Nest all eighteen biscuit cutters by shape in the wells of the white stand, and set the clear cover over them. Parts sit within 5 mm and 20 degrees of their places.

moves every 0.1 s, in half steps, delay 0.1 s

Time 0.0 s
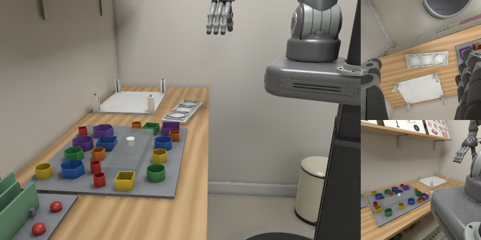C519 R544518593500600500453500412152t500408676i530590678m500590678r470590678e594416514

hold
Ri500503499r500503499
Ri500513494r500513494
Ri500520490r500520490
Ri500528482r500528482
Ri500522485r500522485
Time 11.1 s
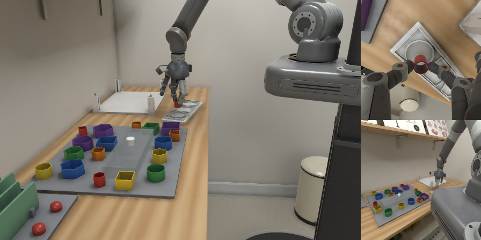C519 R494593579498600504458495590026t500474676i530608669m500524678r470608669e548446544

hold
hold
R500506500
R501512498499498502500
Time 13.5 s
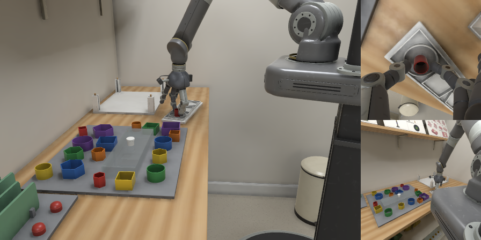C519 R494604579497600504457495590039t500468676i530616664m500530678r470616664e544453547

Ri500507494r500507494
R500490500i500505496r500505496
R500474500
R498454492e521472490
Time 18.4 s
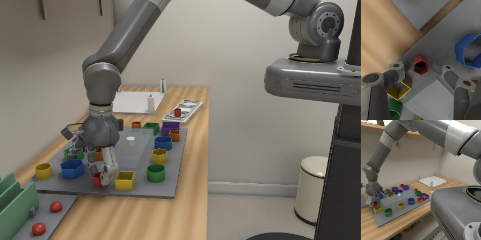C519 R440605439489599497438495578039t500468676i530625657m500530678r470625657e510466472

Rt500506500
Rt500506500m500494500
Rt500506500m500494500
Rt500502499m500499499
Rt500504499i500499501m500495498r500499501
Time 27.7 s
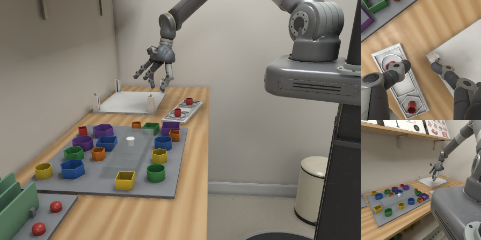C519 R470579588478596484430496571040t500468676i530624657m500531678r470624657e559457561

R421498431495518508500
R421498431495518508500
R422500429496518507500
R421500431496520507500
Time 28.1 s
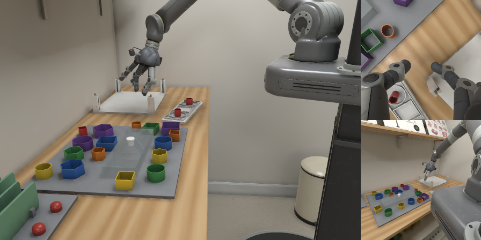C519 R450579570470594484442495581040t500468676i530624657m500531678r470624657e547457553

R421500431497520508500e461506473
R423500432496518510500e460506470
R424500430496518510500e454504461
R422500429497518508500e451506454
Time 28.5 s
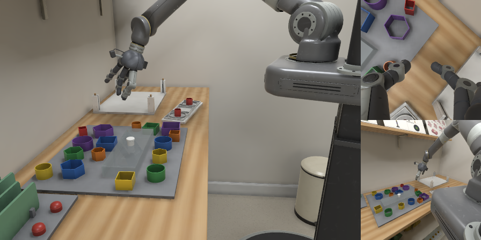C519 R433579555463592486455495589040t500468676i530624657m500531678r470624657e537458546

R420500428498514506500e447512452
R419498430500508504500e447518450
R420498432e445524448
R423504432e446532451
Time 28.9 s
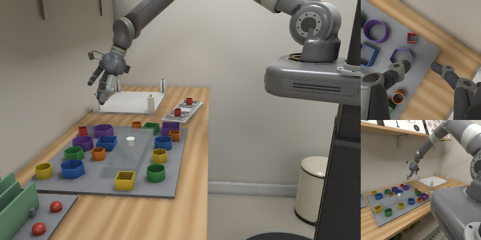C519 R417579542460591488462495592040t500468676i530624657m500531678r470624657e528461538

R432526440
R447550452
R469564473
R488566490
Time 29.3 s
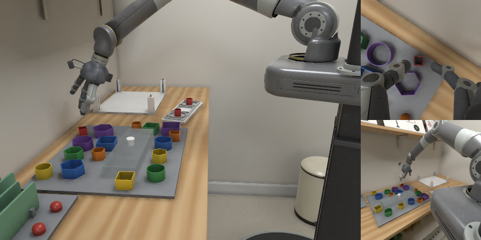C519 R403586530460591488461495592040t500468676i530624657m500531678r470624657e517471528

R497552501
R502536501
R502518501
hold
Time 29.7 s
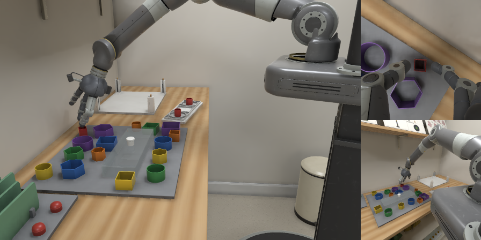C519 R403596529460591488461495592040t500468676i530624657m500531678r470624657e513479528

hold
hold
R497510501
R497520501
R499528502
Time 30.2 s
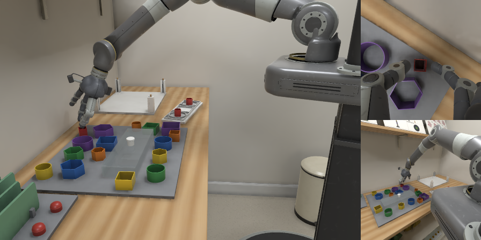C519 R402598529459591488461495592040t500468676i530624657m500531678r470624657e512481528

R500530500
R500526500
R500520500
hold
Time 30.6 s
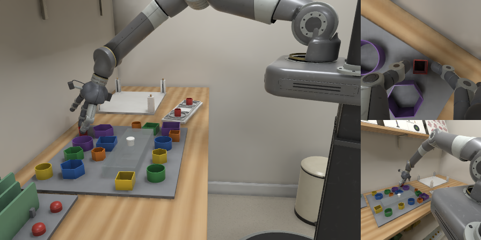C519 R402603529459591488461495592040t500468676i530624657m500531678r470624657e511484528

hold
hold
hold
R500500500t500505500m500495500
Rt500506500m500494500
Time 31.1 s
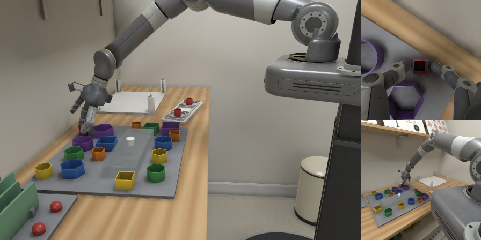C519 R402605529459591488461495592040t500468676i530624657m500531678r470624657e511485528

hold
Rt500506500m500494500
Rt500506500m500494500
Rt500501500m500498500
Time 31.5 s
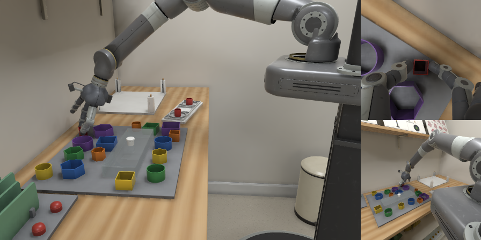C519 R402605529459591488461495592027t500474677i530624657m500524679r470624657e511485528

Rt500503499i500498502m500495498r500498502
Ri500494505m500494497r500494505
R500498500t500505498i500493506m500492497r500493506
R500482500i500492506m500493498r500492506
R500462500i500492506r500492506
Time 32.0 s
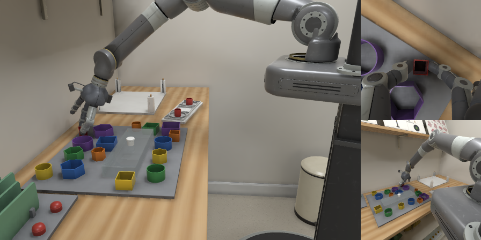C519 R402604529459591488461495592026t500474676i530619662m500524678r470619662e511484528

R502438501500498500500i500492506r500492506
R510424504500494500500
R531426522500488500500i500495503r500495503
R556440543499484497500
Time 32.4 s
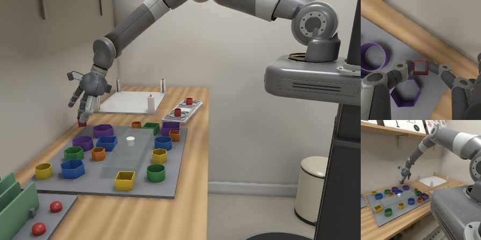C519 R404590530459590487459494591026t500475676i530611668m500524678r470611668e517473530

R573466556498482499500
R583490563498480499500e566478575
R590500564498480499500
R589500566498480499500
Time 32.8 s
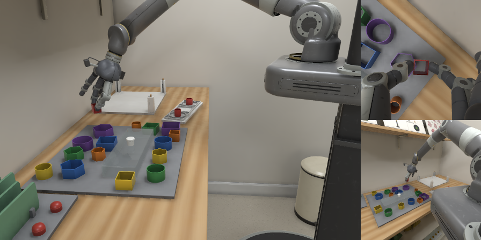C519 R420584542461590482447494584026t500475676i530608669m500524678r470608669e530466544

R590502564498478499500
R590502564498478499500
R589502566498480499500
R589500566499482497500
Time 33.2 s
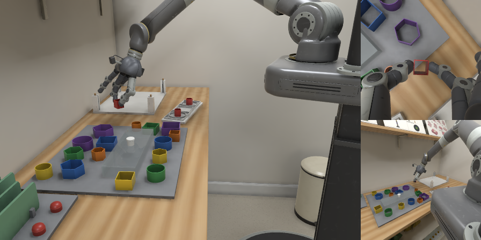C519 R437584554464590477436494576026t500475676i530608669m500524678r470608669e541464554

R587502565499480497500
R585500564498480499500
R588502563498480499500
R587502565498480499500e563510535
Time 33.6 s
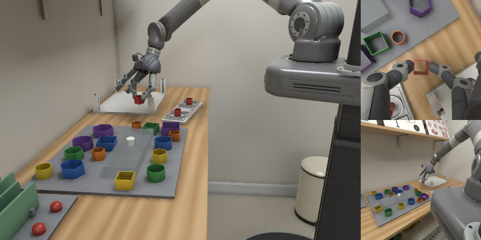C519 R459584570468590471424494565026t500475676i530608669m500524678r470608669e559464565

R587500565498480499500e558512532
R587502565499480497500e555510525
R586502562499482497500
R586500562498482499500
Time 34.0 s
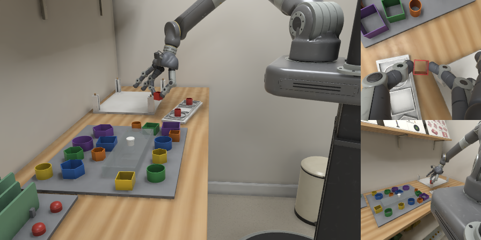C519 R476584582473590467416494554026t500475676i530608669m500524678r470608669e569466570

R585502564500480500500
R582508561501480498500
R566522549499484497500
R547536534499486497500
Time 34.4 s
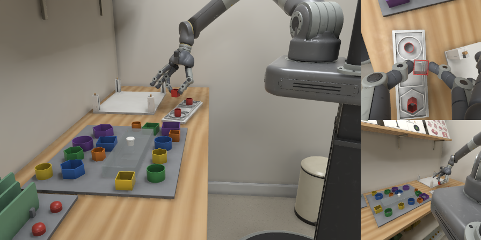C519 R497585597478591463408494540026t500475676i530608669m500524678r470608669e580470575

R526540519501490498500
R508534505500494500500
R500518500
hold
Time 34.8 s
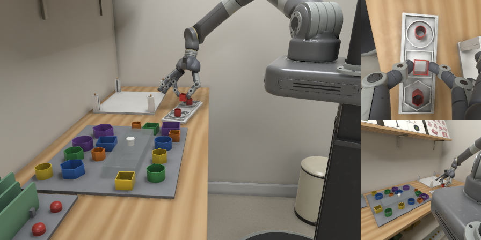C519 R502593600481590461406495533026t500475676i530608669m500524678r470608669e579475577

hold
hold
R501504498
R502510497
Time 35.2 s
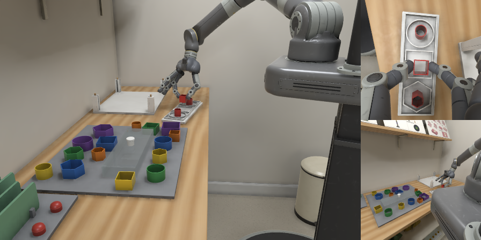C519 R502593601481590462406495534026t500475676i530608669m500524678r470608669e579475577

R502516497498500499500
R501520498
R498524499
R500526500
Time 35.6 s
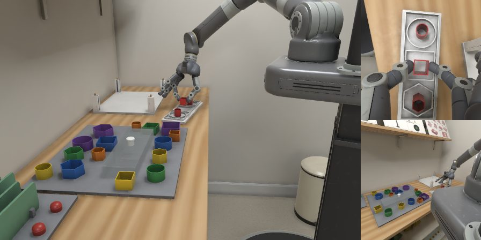C519 R502598600482590461406495533026t500475676i530608669m500524678r470608669e578478578

R500524500
R500522500
R500518500
R500512500
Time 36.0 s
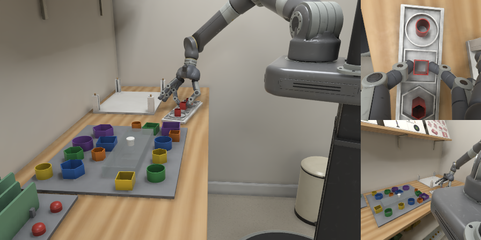C519 R502602600482590461406495534026t500475676i530608669m500524678r470608669e577481579

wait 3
Rt500502499m500497499
Rt500501500m500499500
Rt500498500m500502500
Rt500497500m500503500
Rt500496500m500504500
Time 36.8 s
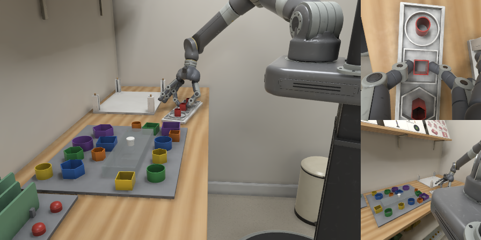C519 R502603600482590461406495534029t500474676i530608669m500525678r470608669e577482579

Rt500492500i500505497m500507500r500505497
Ri500510493r500510493
Ri500512492r500512492
Ri500511492r500511492
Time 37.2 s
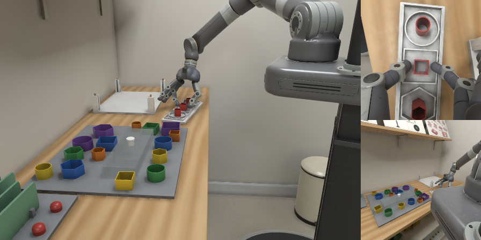C519 R502603600482590461406495534042t500467676i530614665m500532678r470614665e577482579

Ri500507494r500507494
R500492500
R500474500i500502498r500502498e509486496
R499460487503498499500i500505496r500505496e513468491
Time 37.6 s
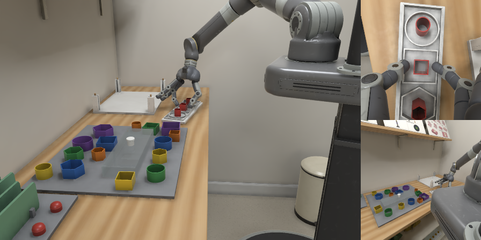C519 R502602600482590461406495534044t500465676i530620661m500533678r470620661e578480578

R496454465506496499500i500505496r500505496
R493462436506496499500
R490478411507494497500
R486490399507492497500
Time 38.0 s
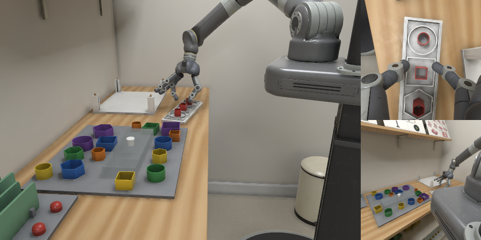C519 R501594593483592464405495531044t500465676i530624658m500533678r470624658e580471575

R487496394508492498500
R487498394508494498500
R488498393508494498500i500502498r500502498
R487500394508492498500
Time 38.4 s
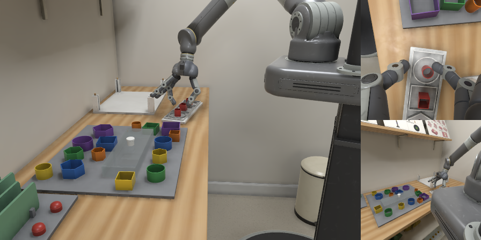C519 R498593567486594470403494526044t500465676i530623658m500533678r470623658e573457566

R488500395508492498500e463464462
R488498395508492498500
R487498394508492498500
R487500394508492498500
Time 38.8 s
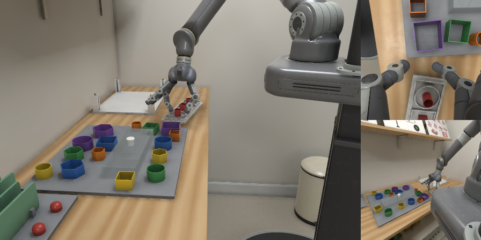C519 R495593547489596475402494520044t500465676i530623659m500533678r470623659e566450559

R487500394509494501500
R488502403509494501500
R490504415507494500500
R492510438506494499500
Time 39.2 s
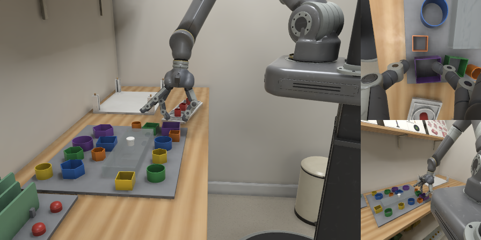C519 R492593524490598481401493515044t500465676i530623659m500533678r470623659e554443545

R496516465
R499514483
hold
hold
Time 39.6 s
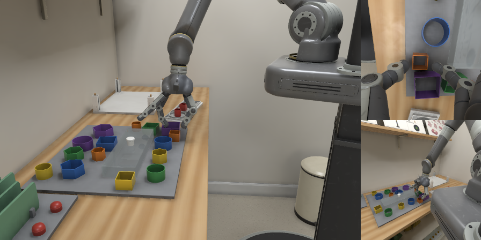C519 R491596515492598483401494512044t500465676i530623659m500533678r470623659e546443538

hold
R500512500
R498524499
R498530499
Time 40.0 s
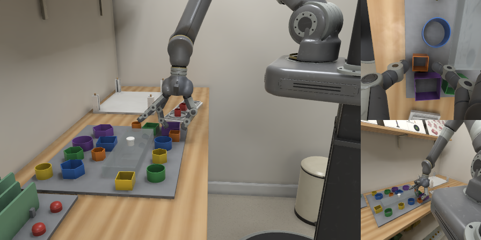C519 R491598514492598483401494512044t500465676i530623659m500533678r470623659e544444538

R500528500
R500524500502500501500
R499518502
R500510500
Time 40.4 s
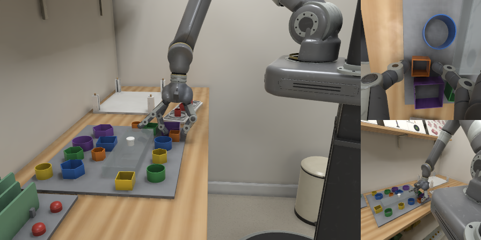C519 R491604515491598484401493512044t500465676i530623659m500533678r470623659e540448538

hold
hold
hold
Rt500505500i500502498m500495500r500502498
Rt500506500m500494500
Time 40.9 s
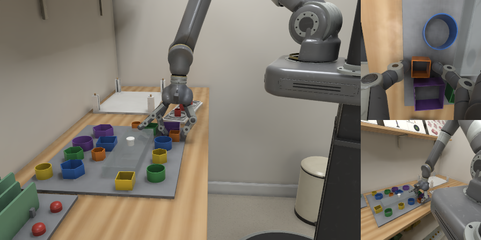C519 R491604515491598484401493512043t500466676i530623659m500532678r470623659e540448538

hold
Rt500506500m500494500
Rt500502499i500502498m500496499
Rt500503499i500499500m500494498r500499500
R500496500i500497502r500497503
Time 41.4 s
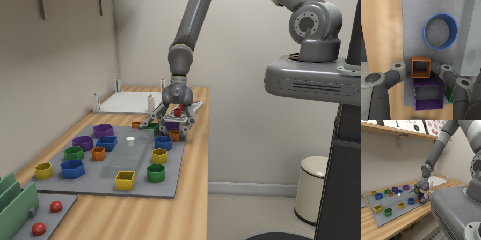C519 R491604515491598484401493512035t500470676i530622660m500528679r470622659e540448538

R500482500t500505499i500497503m500493498r500496503
R500464500i500499501r500498502
R501446503500504500500
R502440508498510499500i500499500r500496503
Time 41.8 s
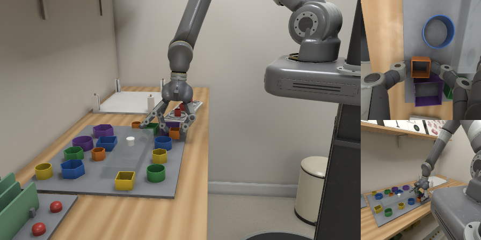C519 R491599515491598484401493512034t500470676i530616664m500527678r470617664e545443537

R503450528498522499500i500499501r500497502
R507470549500532500500
R507484559500536500500i500497502r500498501
R506492561500536500500i500499501r500497502e525496516
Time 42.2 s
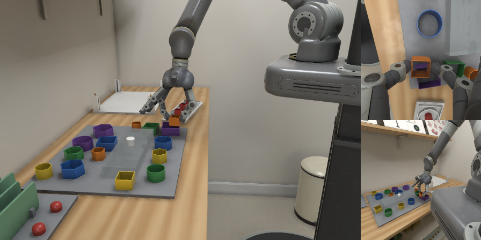C519 R492589522488598486405493531034t500470676i530616664m500527678r470614666e553437537

R508496562500536500500r500496502e523500517
R508500562500536500500r500496503e515500510
R508500562500536500500e513498506
R508500562500536500500
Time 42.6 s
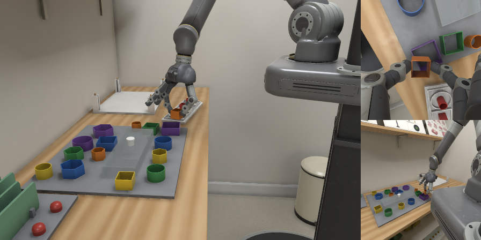C519 R494589536485598489417493556034t500470676i530614666m500527678r470610669e557437540

R508500562500536500500
R507500564502536501500r500501499
R506500561502536501500
R507498559500536500500
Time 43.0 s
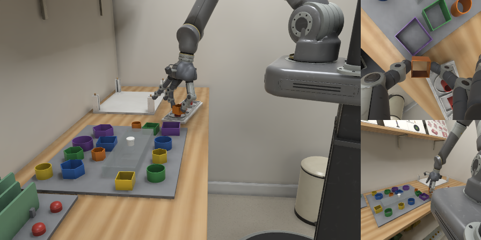C519 R495589548483598493434493574034t500470676i530614666m500527678r470609669e559437541

R508498562500536500500r500499500
R507500564500536500500
R506500561501536498500
R508500562503536499500
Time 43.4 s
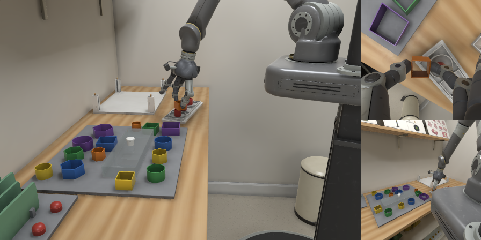C519 R497589564481598498460494591034t500470676i530614666m500527678r470608669e559438542

R506500561502536501500
R506500561502536501500
R505498563502536501500
R506500561500536500500
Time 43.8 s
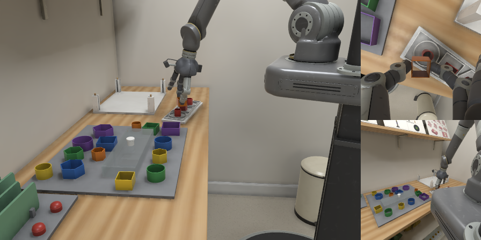C519 R498589578482598504487493599034t500470676i530614666m500527678r470608669e558440543

R508500562500536500500
R508502562502536501500
R506504561503534499500
R505508555501534498500
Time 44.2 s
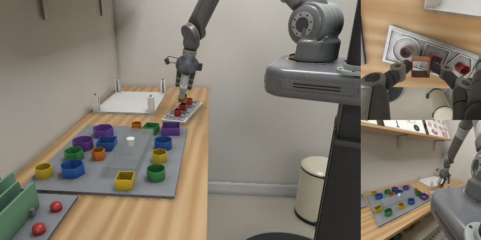C519 R500589591483598509515494599034t500470676i530614666m500527678r470608669e555443545

R505516541500528500500
R502520523502520501500
R502512511503510499500
R499502502
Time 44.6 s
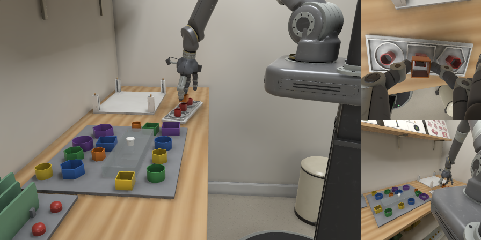C519 R501593599486598512533494594034t500470676i530614666m500527678r470608669e551446546

hold
R501500498500500500500
R500502500
R500508500499502502500
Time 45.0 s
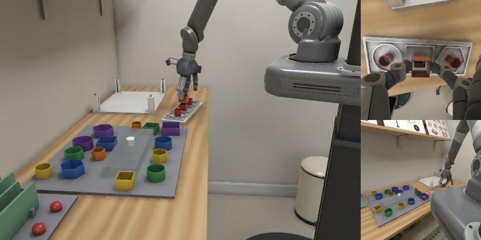C519 R501593599486598512533493594034t500470676i530614666m500527678r470608669e551446546

R499514502497502501500
R499518502
R499518502
R500522500
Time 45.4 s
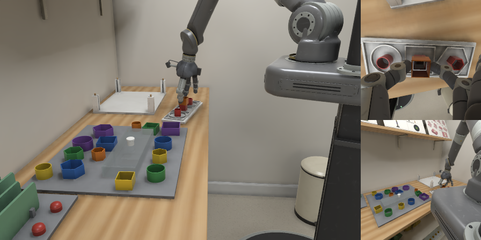C519 R501596600486598511534494594034t500470676i530614666m500527678r470608669e550449548

R500526500
R500526500
R500522500
R501516498
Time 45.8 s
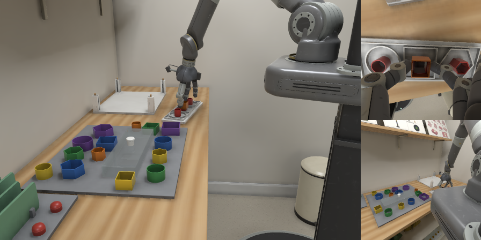C519 R501602600486598511534494594034t500470676i530614666m500527678r470608669e548452550

R500510500
R500506500
hold
hold
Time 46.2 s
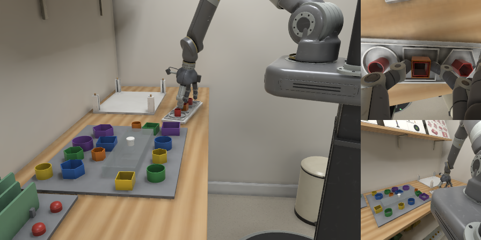C519 R501603600486598511534494594035t500470676i530614666m500528678r470608669e548453551

Rt500503499m500497499
Rt500499500m500499500
Rt500498500m500501500
Rt500497500m500503500
Rt500496500m500504500
Rt500495500i500503498m500506500r500505497
Ri500506495m500504500r500510493
Ri500506495r500512492
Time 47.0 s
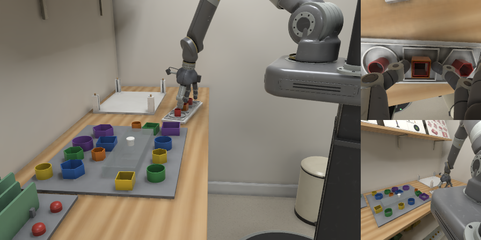C519 R501604600486598511534494594046t500465676i530616664m500534678r470612666e548453551

Ri500507494r500511492
Ri500505495r500507494
R500490500i500504496
R500472500r500502498e513482494
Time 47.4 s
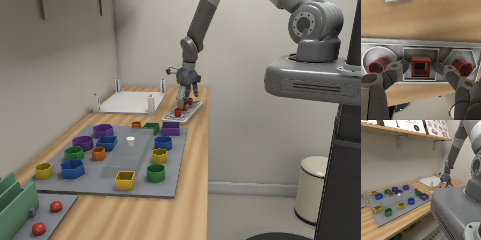C519 R501603600486598511534494594047t500464676i530623658m500534678r470621660e548453550

R494458487r500505496e512470481
R481452467r500505496e501464465
R463462439
R448480415
